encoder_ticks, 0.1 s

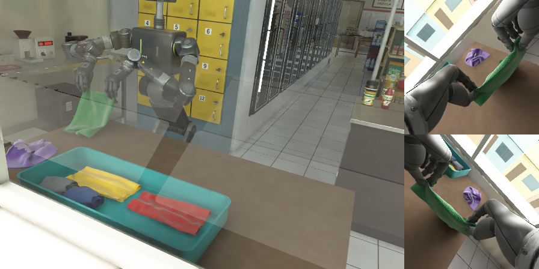R joints 70 45 -72 122 42 -75 58, 468 -107 998, 12 4 -99, 95 30 13, 2, tips 14 35 125, 21 51 126, 8 53 127, -13 48 122, -28 49 110. L joints 51 25 -52 120 26 -95 49, 462 53 998, 12 -3 -99, -96 23 -13, 2, tips 15 -34 125, 21 -50 126, 7 -52 127, -13 -47 121, -28 -49 110. Torso joints 333. Base. Camera 1635 1128 1463, -83 -40 -38, -46 88 9
2845,2560,1223,3435,2523,1200,2709,2,14,35,125,21,51,126,8,53,127,-13,48,122,-28,49,110,2631,2334,1459,3415,2344,964,2609,2,15,-34,125,21,-50,126,7,-52,127,-13,-47,121,-28,-49,110,333,0,0,2048

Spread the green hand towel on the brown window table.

2903,2537,1233,3405,2558,1180,2704,0,19,74,105,18,29,115,5,40,120,-13,48,122,-27,49,110,2678,2330,1490,3391,2379,963,2580,0,20,-72,106,19,-28,115,5,-40,120,-13,-47,121,-28,-49,109,332,0,0,2048
